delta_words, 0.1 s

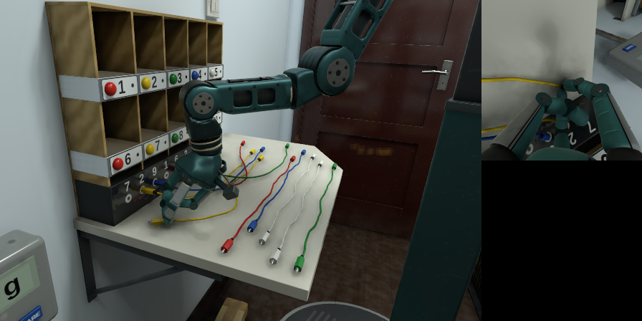R -126 339 570, -49 86 -16, -81 -51 -27, 19, tips 0 29 106, 11 6 150, -10 6 150. Base. Camera 353, 1 35 94, 100 -4 0

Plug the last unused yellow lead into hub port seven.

R right 1 down 1 close 1t500500501i480488486m520489486 B500500500
